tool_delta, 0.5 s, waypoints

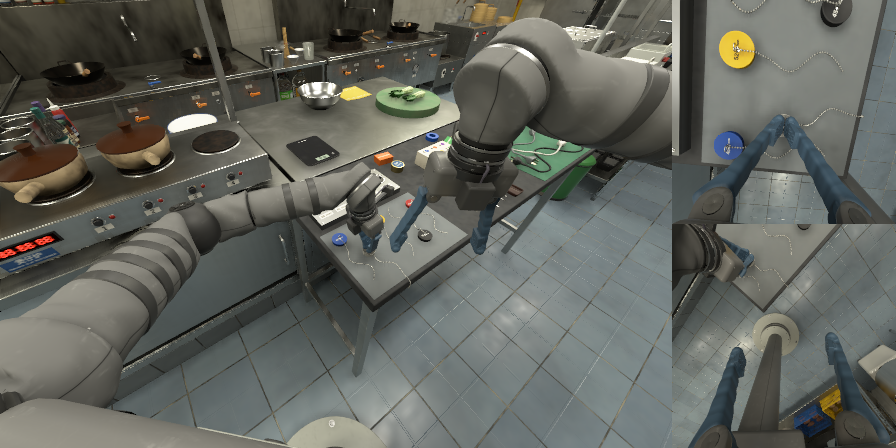R 171 332 277, 0 100 0, 100 0 -3, 124. L 98 575 469, 20 97 13, 55 0 -84, 1. Camera 605, 0 72 70, 100 0 0

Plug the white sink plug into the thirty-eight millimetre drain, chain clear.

R500500500 L507497470499500500499
